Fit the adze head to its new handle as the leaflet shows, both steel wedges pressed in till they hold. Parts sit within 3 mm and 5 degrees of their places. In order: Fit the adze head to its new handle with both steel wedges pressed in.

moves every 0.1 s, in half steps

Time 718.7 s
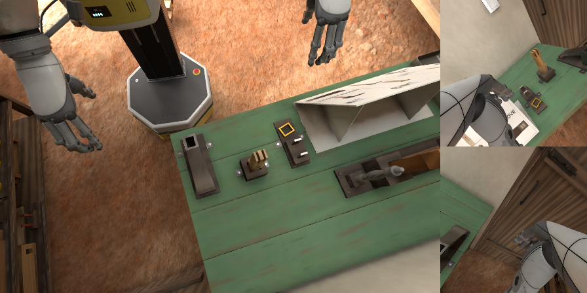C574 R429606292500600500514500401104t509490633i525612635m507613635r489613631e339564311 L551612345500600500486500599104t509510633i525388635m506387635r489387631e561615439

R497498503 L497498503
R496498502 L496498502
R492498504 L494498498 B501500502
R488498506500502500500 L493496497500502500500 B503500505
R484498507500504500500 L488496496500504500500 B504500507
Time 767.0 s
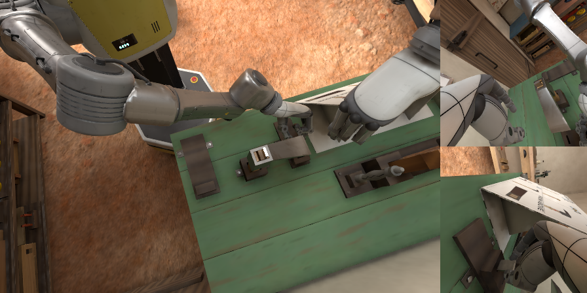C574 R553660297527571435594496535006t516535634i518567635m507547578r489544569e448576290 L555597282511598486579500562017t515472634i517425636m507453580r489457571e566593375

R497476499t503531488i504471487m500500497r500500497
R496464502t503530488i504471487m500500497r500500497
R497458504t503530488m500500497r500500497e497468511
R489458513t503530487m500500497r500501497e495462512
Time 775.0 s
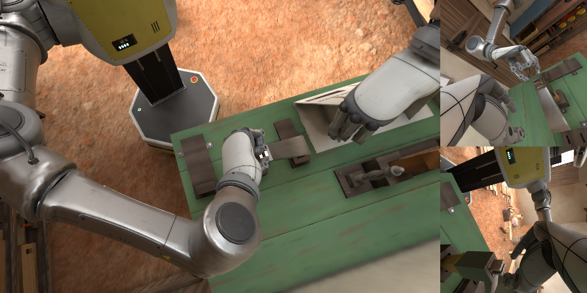C574 R518616276560576525466496594014t515529634i516573635m507547580r489543571e419572268 L555597282511598486579500562017t515472634i517425636m507453580r489457571e566593375

Ri500496500
Rt500503500i500496500
Ri500496500
Rt500503500i500496500
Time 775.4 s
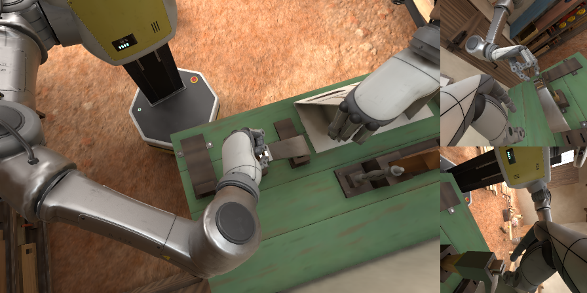C574 R518616276560576525466496594009t516533634i516568635m507547580r489543571e419572268 L555597282511598486579500562017t515472634i517425636m507453580r489457571e566593376

Ri500495500
Rt500503500
Rt500503500i500495500
Ri501495500
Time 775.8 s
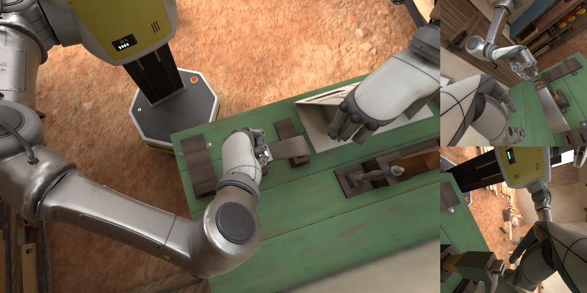C574 R518616276560576525466496594003t516536634i517563636m507547580r489543571e419572268 L555597282511598486579500562017t515472634i517425636m507453580r489457571e566593376

Rt501503500i501495500
Ri501495500
Rt500503501i500495500
Rt500503501
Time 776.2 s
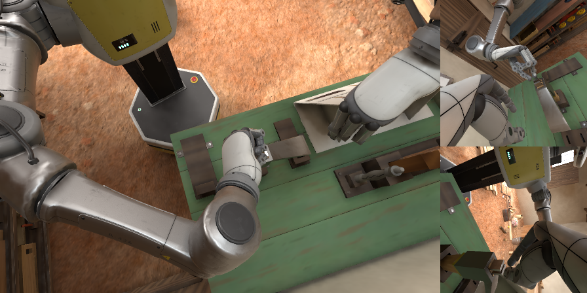C574 R518616276560576525466496594000t517539634i518558636m507547580r489543571e419572268 L555597282511598486579500562017t515472634i517425636m507453580r489457571e566593376

Rt500504500
R496504502t501506500
R498510501t501505499i501495499e511506503
R498514501t502515494i503485494m500500498r500500498
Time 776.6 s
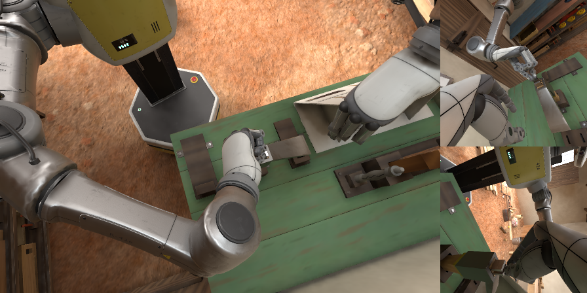C574 R518617276560576525466496594000t517543635i518556636m507547580r489543571e419572268 L555597282511598486579500562017t515472634i517425636m507453580r489457571e566593376

R496512502t502515494i503484494m500500496r500500497
R496512500t501504499i499500500r500500497
R496516500t501504499i499501500m500500497r500500497
R497518499i500501500m500500499r500501499
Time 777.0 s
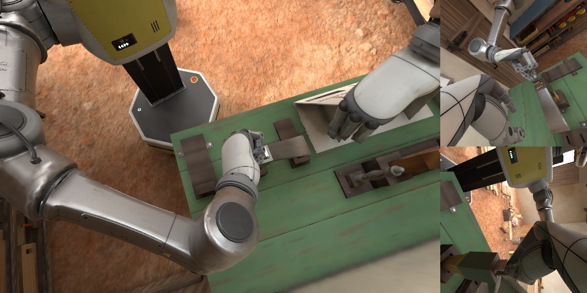C574 R518618276560576525466496594000t517542635i518554635m507547576r489543568e419572268 L555596283511598486579500562017t515472634i517425636m507453580r489457571e566593375

Rt502510497i502493498
R500506500t503514496i502491497
R500492500t503516495i502489496r500500499
R498488501t502518494i502485494m500500499r500500498
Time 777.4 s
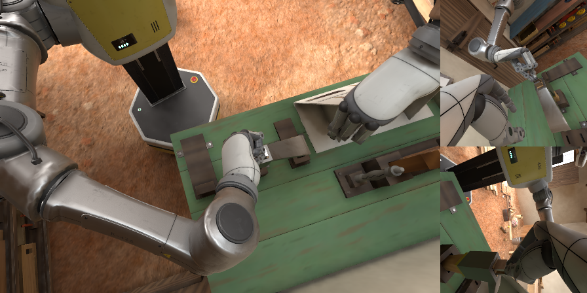C574 R518618276560576525466496594000t517543635i519554635m507547575r489544567e419572268 L555597282511598486579500562017t515472634i517425636m507453580r489457571e566593375

R496488502t501513496i501490496
Rt501509497i501494498
Rt501503499i500501500m500500501r500500502
Rm500500503r500499503
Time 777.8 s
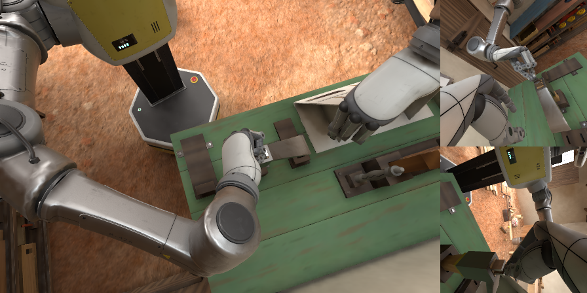C574 R518617276560576525466496594000t517542635i519553635m507547575r489544566e419571269 L555597283511598486579500562017t515472634i517425636m507453580r489457571e566593375

Rt501507498i500497499m500500504r500499503
Rt501509498i500495499m500500502
Rt501508498i500497499m500500498r500501498
Rt503514495i502489496m500500496r500500497
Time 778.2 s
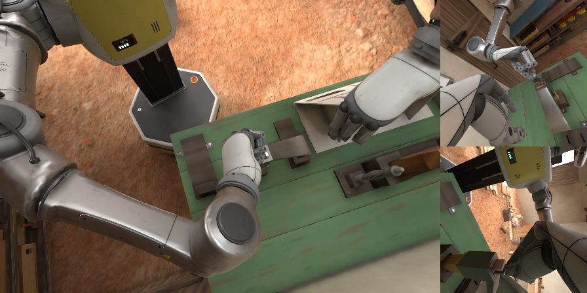C574 R518617276560576525466496594000t517543635i518555636m507547577r489544568e419572269 L555597282511598486579500562017t515472634i517425636m507453580r489457571e566593375

Rt502508497i502493497r500500497
R496494502t501503498i501497499m500500499r500500499
R496486502t498489500i499513502m500500503r500500502
R490470498t496474500i498527501m499500505r500500505
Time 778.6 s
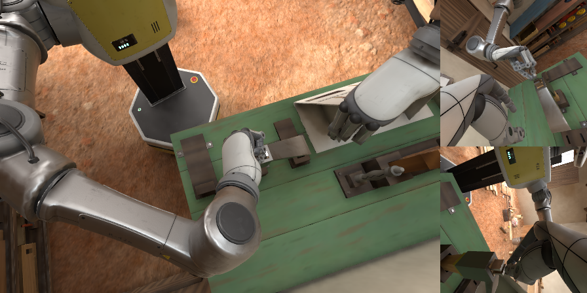C574 R518616276560576525466496594000t517542634i518558636m507547575r489544566e419571269 L555597282511598486579500562017t515472634i517425636m507453580r489457571e566593375

R479456495t496472500i498528500m499500505r500500505
R464444492i499520498
R448438487t499493499
R436436482
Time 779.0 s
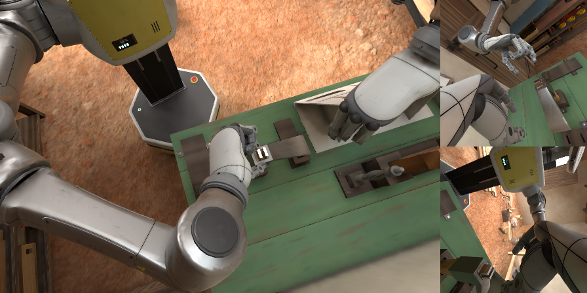C574 R511605274560576525466496594036t513515634i517587635m506547580r489544571e413565268 L555597282511598486579500562017t515472634i517425636m507453580r489457571e566593375

R431440480i499500500e453466498
R435448480i500499500
R444458484
R463472490t500501500i500499500
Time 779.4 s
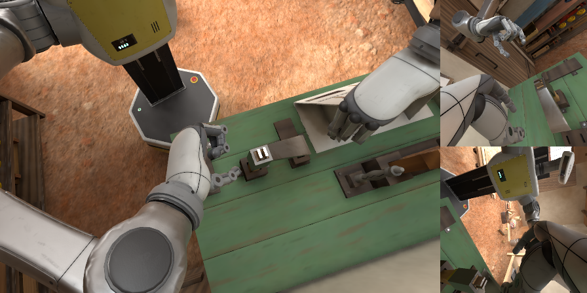C574 R498594269560576525466496594036t513515634i516587635m506547580r489544571e402558268 L555597283511598486579500562017t515472634i517425636m507453580r489457571e566593376

R482486496
hold
hold
hold
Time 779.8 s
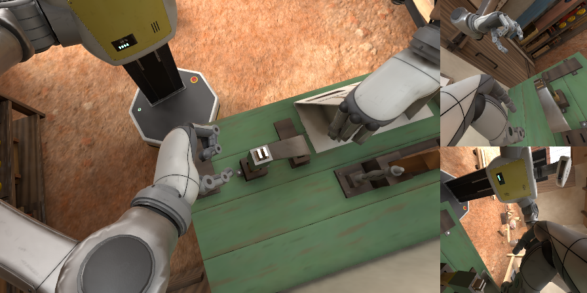C574 R497592269560576525466496594035t513515634i516586635m506547580r489544571e400557268 L555597282511598486579500562017t515472634i517425636m507453580r489457571e566593375

hold
hold
hold
hold
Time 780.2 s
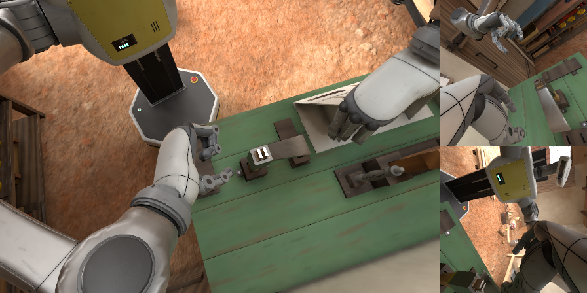C574 R497592269560576525466496594035t513515634i516586635m506547580r489544571e400557268 L555597282511598486579500562017t515472634i517425636m507453580r489457571e566593375

hold
hold
hold
hold
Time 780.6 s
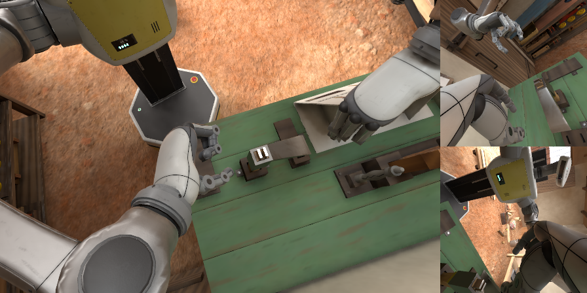C574 R497592269560576525466496594035t513515634i516586635m506547580r489544571e400557268 L555597282511598486579500562017t515472634i517425636m507453580r489457571e566593375

done
